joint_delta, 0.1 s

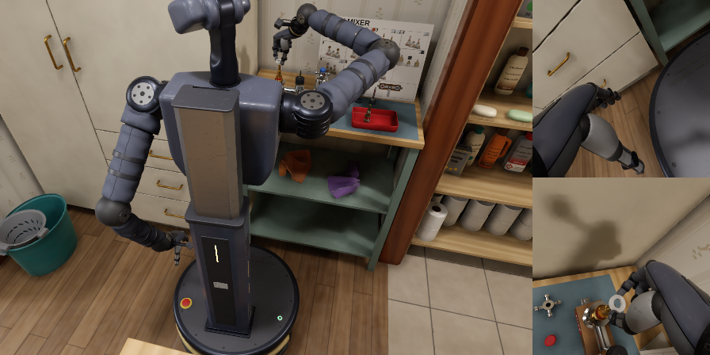R joints 104 40 -92 96 96 -59 19, 571 -78 1037, -6 8 -99, 76 66 1, 14, tips 15 26 124, 15 66 126, 7 44 66, -10 41 59, -22 40 54. L joints -46 13 -13 74 52 15 -36, 68 242 409, 0 0 -100, -100 0 0, 96, tips 15 12 123, 21 -106 124, 4 -106 125, -13 -107 122, -28 -104 102. Torso joints 626. Base. Camera -770 -228 1673, 72 10 -68, 16 -99 1

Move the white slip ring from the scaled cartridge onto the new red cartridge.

R497501499502497503500486t500506499i500495499m500500500r500499501l501500500 L500500500500500500499500 B500500500
